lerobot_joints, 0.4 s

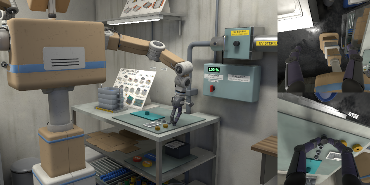R joints 114 117 97 56 72 8 -13, -216 -574 33, 18 6 -98, -32 95 0, 16, tips 0 -15 146, 0 18 146. L joints 141 1 -129 81 -61 55 -104, 430 124 398, 0 0 -100, -1 -100 0, 126, tips 0 75 146, 0 -74 147. Torso joints 636. Base. Camera -1263 429 458, 80 -58 -18, -59 -81 -1
{"right_j1.pos": 114.1, "right_j2.pos": 116.8, "right_j3.pos": 96.7, "right_j4.pos": 56.5, "right_j5.pos": 71.9, "right_j6.pos": 8.3, "right_j7.pos": -13.1, "right_grip.pos": 13, "right_thumb_x.pos": 0.0, "right_thumb_y.pos": -15.2, "right_thumb_z.pos": 145.7, "right_index_x.pos": 0.0, "right_index_y.pos": 17.6, "right_index_z.pos": 145.9, "left_j1.pos": 141.4, "left_j2.pos": 0.9, "left_j3.pos": -129.1, "left_j4.pos": 81.2, "left_j5.pos": -61.0, "left_j6.pos": 55.1, "left_j7.pos": -103.6, "left_grip.pos": 100, "left_thumb_x.pos": 0.0, "left_thumb_y.pos": 74.5, "left_thumb_z.pos": 146.0, "left_index_x.pos": 0.0, "left_index_y.pos": -74.1, "left_index_z.pos": 146.5, "t1.pos": 636.1, "forward.pos": 0.0, "left.pos": 0.0, "turn_left.pos": 0.0}

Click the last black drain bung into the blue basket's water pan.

{"right_j1.pos": 109.8, "right_j2.pos": 107.5, "right_j3.pos": 93.4, "right_j4.pos": 71.1, "right_j5.pos": 78.5, "right_j6.pos": 4.9, "right_j7.pos": -17.4, "right_grip.pos": 1, "right_thumb_x.pos": 0.0, "right_thumb_y.pos": -0.2, "right_thumb_z.pos": 139.7, "right_index_x.pos": 0.0, "right_index_y.pos": -4.4, "right_index_z.pos": 136.9, "left_j1.pos": 141.4, "left_j2.pos": 0.8, "left_j3.pos": -129.2, "left_j4.pos": 81.1, "left_j5.pos": -61.0, "left_j6.pos": 55.1, "left_j7.pos": -103.6, "left_grip.pos": 100, "left_thumb_x.pos": 0.0, "left_thumb_y.pos": 74.5, "left_thumb_z.pos": 146.0, "left_index_x.pos": 0.0, "left_index_y.pos": -74.1, "left_index_z.pos": 146.5, "t1.pos": 636.1, "forward.pos": 0.1, "left.pos": 0.0, "turn_left.pos": 0.0}
